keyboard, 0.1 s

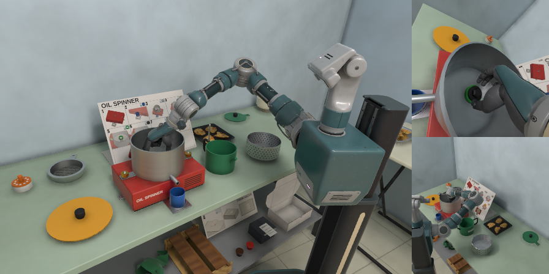R -152 572 915, 0 100 -3, -100 0 -9, 44, tips 15 17 125, 24 76 126, 6 77 126, -10 41 66, -21 39 59. Base. Camera 1488, 3 46 89, 100 -6 0

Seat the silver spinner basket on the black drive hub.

> r11 q1
